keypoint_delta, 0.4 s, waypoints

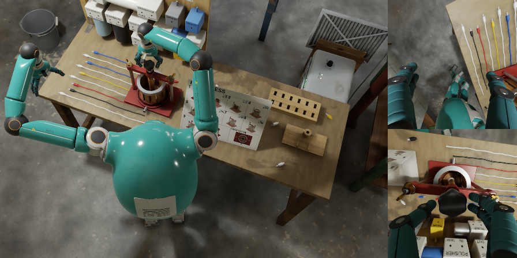R -179 1469 1062, -2 100 -1, -98 -2 20, 60, tips 0 -40 145, 12 39 147, -12 37 146. L -635 1456 940, 0 100 1, 72 -1 70, 126, tips 0 75 145, 12 -74 147, -12 -74 147. Base. Camera 1771, 2 90 44, 100 -3 0

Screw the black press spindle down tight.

R499500501495501532505500464t500500500i500499500m500500500 B500500500
